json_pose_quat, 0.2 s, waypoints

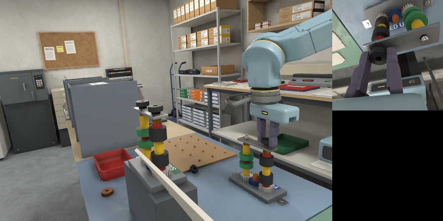R 553 -33 146, 0 0 -100, -11 -99 0, 24. Camera 981 324 344, -42 -88 -22, -89 45 -8
{"arm": {"position": [0.553, -0.033, 0.146], "rotation": [0.002, 0.998, -0.055, 0.001], "gripper": 0.024}}

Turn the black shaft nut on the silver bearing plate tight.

{"arm": {"position": [0.556, -0.037, 0.146], "rotation": [0.002, 0.999, 0.054, 0.000], "gripper": 0.032}}
